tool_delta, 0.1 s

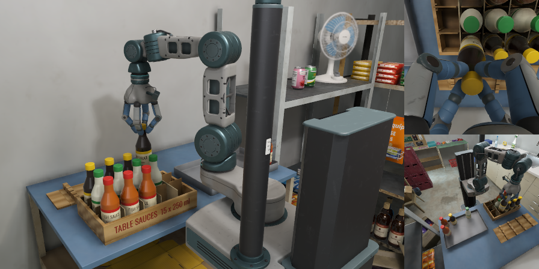R -201 349 1082, 0 100 0, -100 0 10, 19, tips 0 -19 154, 19 0 155, 0 19 155, -18 0 155. Base. Camera 613, 0 32 95, 100 -1 0

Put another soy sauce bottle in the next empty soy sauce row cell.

R500499509498500500486t500523486i462500470m501461470r538500471 B500500500
